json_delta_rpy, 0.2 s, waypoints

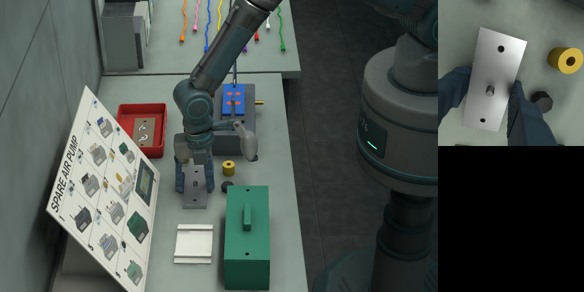R 618 50 13, -9 3 -100, -95 31 9, 56. Camera 965 1348 1146, -22 -77 -60, -95 30 -2

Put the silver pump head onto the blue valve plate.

{"arm": {"position": {"x": 0.5, "y": 0.4, "z": 0.4}, "rotation": {"roll": 0.0, "pitch": -0.1, "yaw": 0.3}, "grip": 0.51}}
